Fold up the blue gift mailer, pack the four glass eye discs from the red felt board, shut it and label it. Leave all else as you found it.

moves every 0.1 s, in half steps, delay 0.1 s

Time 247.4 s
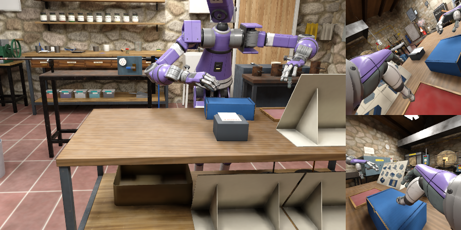C517 R552567590581559493531448421041t515519624i521575625m504574625r487575622e473563677 L638560585474591467555542572096t515512623i524395625m507394625r490459566e698518683

R426486505490510530500t500512500i500489500m500488500r500487500e443436522 L434510476491486503500t500485501i500511500m500512500
R422486504489510531500t500510500i500489500m500490500r500494500e445432527 L432512474491486503500t500489500m500512500e478542460
R421484505488510534500t500504500i500496500r500495500e452430528 L432510471491484503500t500492499i500508499m500512500
R419486507490510535500i500499500m501500500e455426531 L429514468491482503500t500489500i500511500m500512500
R417484507488512537500t501505499i500498500m500498500 L427510466489482503500t500487500i500512500m500512500
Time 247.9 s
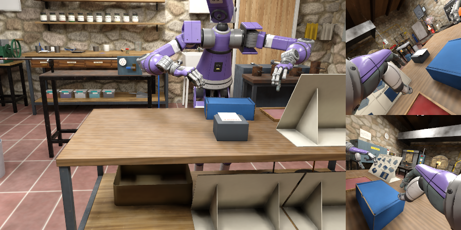C517 R530564591558579480540451423016t515531625i521563625m504561625r487563622e458543685 L620564578477588458544548576067t515493624i524411625m507412625r490459566e691529671

R414486504488512537500t500501500i500499500m500499500 L425512467489482503500t500488500i500512500m500512500
R415484505488512537500t500503499m500499500 L427512468489480503500t500491500i500512500m500512500
R414484507488510537500t500499500i500499500 L425514467490480504500t500491500i500512500m500512500
R429488505489508531500 L425514467489482503500t501496499i500503499m500503499
R462494501494504517500 L424514468490482501500t500501500i500501500m500501500e421550457
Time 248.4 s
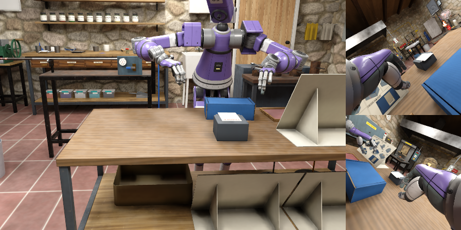C517 R507561592527590466547457423012t515534624i521561625m504561625r487561622e450511692 L601567569482583447529556577031t515477625i524431626m507430625r490459566e675546658

L422514467490482501500t500498500i500502500m500502500e414546458
L422514467490482501500t501490498i499506499m500507499r500500499e411542464
L421516468490482501500t500499500i500501500m500501500r501500500e404540468
L424514468489482503500t500497500i500501500m500501500e403532473
L425514467490482504500t499503501i501499501m500498501
